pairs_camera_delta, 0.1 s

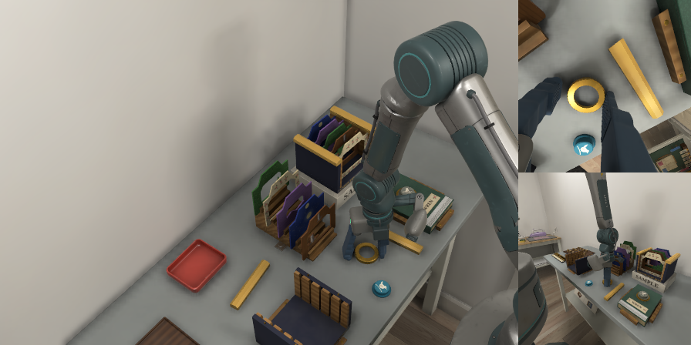R 285 186 1389, 17 69 71, 99 -13 -10, 65. Base. Camera 1159, -8 -69 -72

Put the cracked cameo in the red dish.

position x=+2 y=-1 z=-2 rotation rx=+0.1 ry=+0.1 rz=+0.0 | base forward=+0 left=+0 turn_left=+0.0
